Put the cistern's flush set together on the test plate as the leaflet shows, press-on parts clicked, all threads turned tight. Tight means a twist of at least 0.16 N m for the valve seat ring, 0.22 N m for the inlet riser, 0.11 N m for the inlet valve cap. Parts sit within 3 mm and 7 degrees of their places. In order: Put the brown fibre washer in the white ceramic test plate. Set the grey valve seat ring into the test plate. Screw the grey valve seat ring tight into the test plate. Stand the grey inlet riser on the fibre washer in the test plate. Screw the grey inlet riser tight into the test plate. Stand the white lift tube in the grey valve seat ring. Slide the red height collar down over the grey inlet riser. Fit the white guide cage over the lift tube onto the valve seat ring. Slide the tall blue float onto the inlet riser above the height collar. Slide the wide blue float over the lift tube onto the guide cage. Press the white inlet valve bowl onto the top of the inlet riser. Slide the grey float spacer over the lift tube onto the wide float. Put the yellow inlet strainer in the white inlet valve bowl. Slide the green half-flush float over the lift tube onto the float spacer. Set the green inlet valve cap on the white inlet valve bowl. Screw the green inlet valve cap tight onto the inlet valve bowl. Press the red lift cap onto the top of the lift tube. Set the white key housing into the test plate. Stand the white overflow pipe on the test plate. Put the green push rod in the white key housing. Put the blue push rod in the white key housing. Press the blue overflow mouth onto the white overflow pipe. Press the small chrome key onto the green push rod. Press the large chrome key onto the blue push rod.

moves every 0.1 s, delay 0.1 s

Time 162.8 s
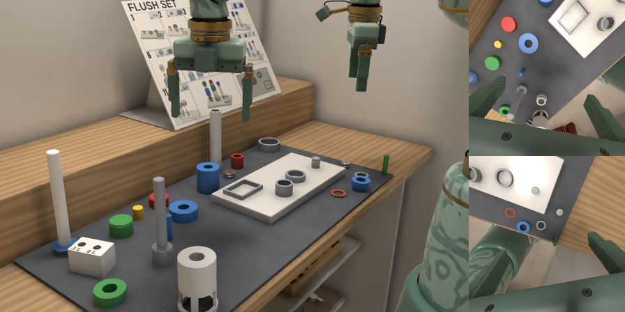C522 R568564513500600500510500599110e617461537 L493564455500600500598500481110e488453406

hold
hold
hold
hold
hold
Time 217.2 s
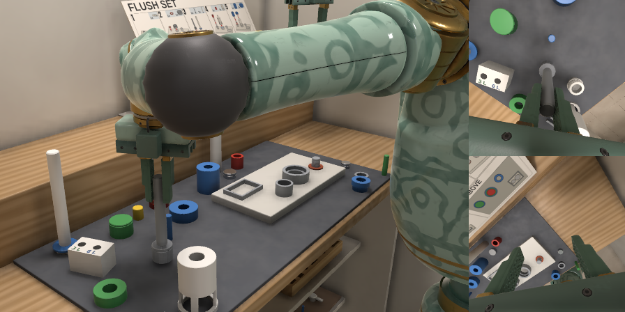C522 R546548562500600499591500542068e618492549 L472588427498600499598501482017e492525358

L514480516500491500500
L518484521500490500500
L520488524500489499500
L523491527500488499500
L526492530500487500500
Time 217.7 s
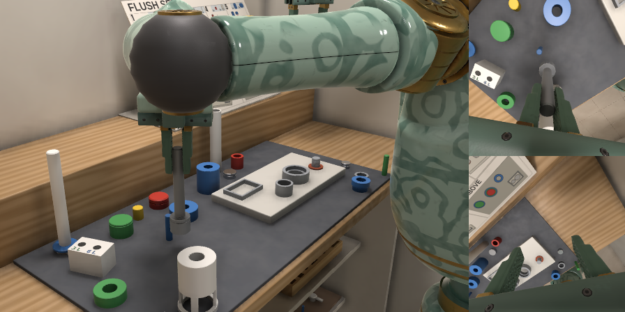C522 R546548562500600499591500542068e618492549 L480580437498600499600502499017e488522363

L530494534500486500500e485480535
L533494539501484500500e484477542
L535494541501482500500e486476548
L536495542501482500500e490475555
L536495542501482499500
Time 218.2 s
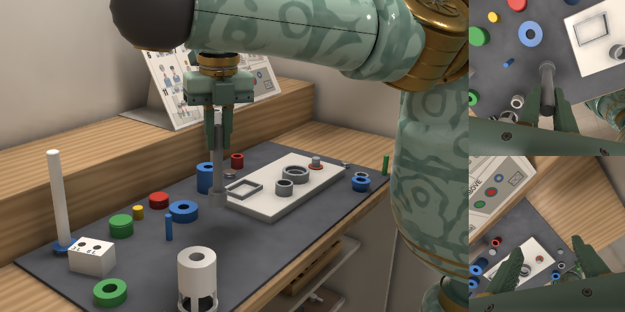C522 R546548562500600499591500542068e618491549 L496577455498600498596503527017e480511383

L535495542501482499500
L535494542501482500500
L536495542501482500500
L536495543501482500500
L535495543501483499500
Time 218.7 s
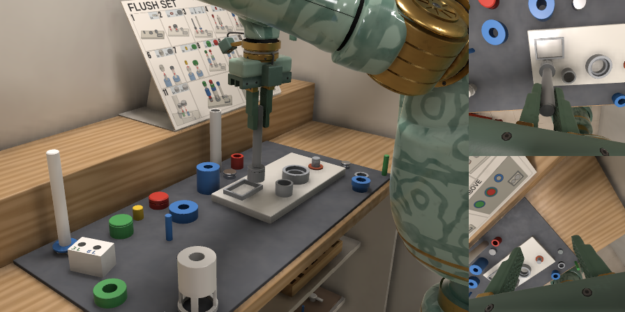C522 R546548562500600499591500542068e618492549 L515575476498600498582503556017e481499414

L535494543501483500500
L536494542501482500500
L536495542502482500500
L535495543502482500500
L535495543501482500500
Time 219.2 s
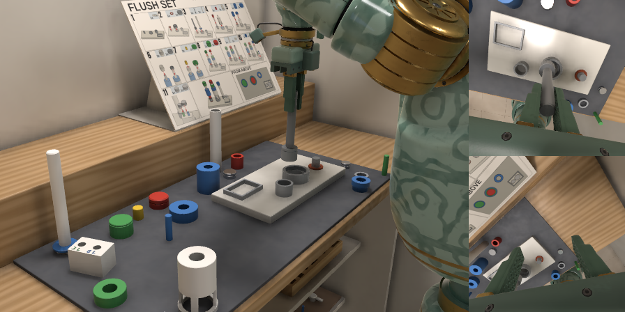C522 R546548562500600499591500542068e618492549 L534573498498600498561503579017e493492442

L535496542501483499500
L527501532502487500500
L516506520502492500500
L506506509
L501502503
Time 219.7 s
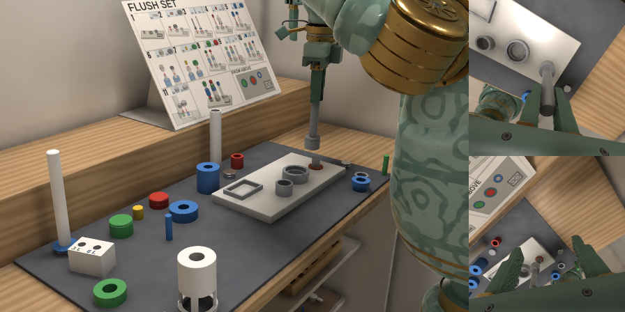C522 R546548562500600499591500542068e618492549 L548574513498600499541502591017e508491459

hold
L500499500500499500500
hold
L500499500500500500500
hold
L502502498
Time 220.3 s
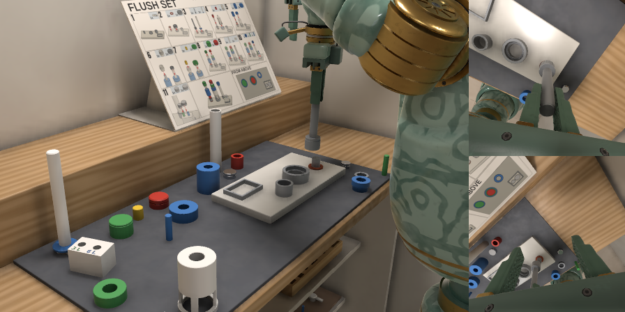C522 R546548562500600499591500542068e618492549 L548574514499600499540501592017e509491460

L505505497
L506507496
L506507496
L504507498
L501507499
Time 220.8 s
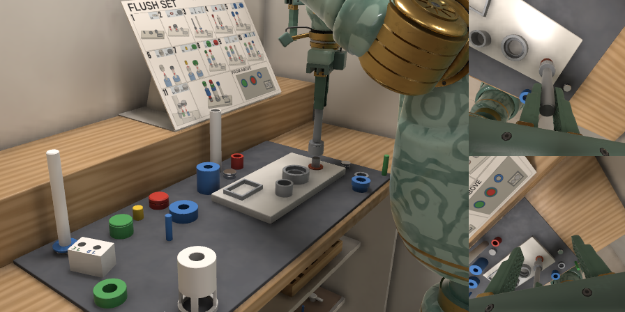C522 R546548562500600499591500542068e618492549 L550577512499600499540501591017e509492460

L500507499
L500507499
L500507500
L500508500
L500507500
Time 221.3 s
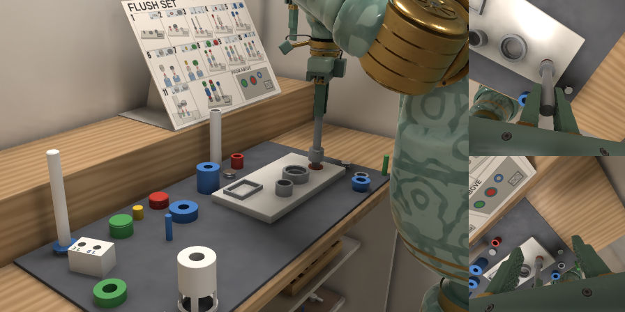C522 R546548562500600499591500542068e618492549 L550581512499600499540501591017e509494462

L500505499500501500500
L500502499500518500500
L500501499500540500500
L499501498499554500500
L499501498499557500500
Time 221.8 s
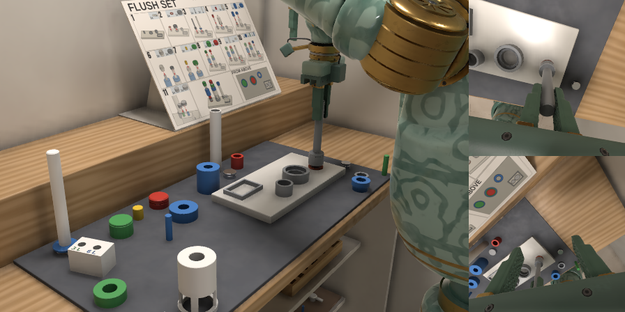C522 R546548562500600499591500542068e618492549 L550583512499600499570501571017e507499462

L499501498499557500500
L499501498499557500500
L499502498499557500500
L499502498499557500500
L499502498499557500500
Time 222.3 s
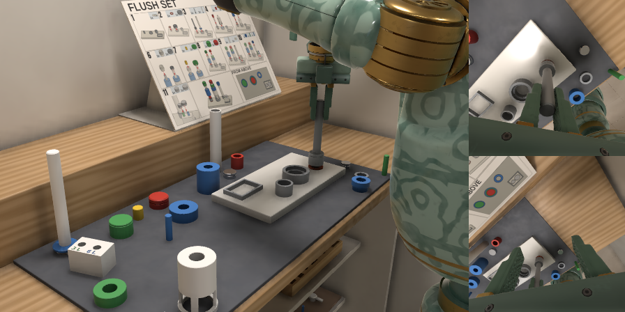C522 R546548562500600499591500542068e618492549 L550583513499600500597501477017e502510461

L499502498498557500500
L499502498498557500500
L499503497498557500500
L499503497498557499500
L499503497498557499500
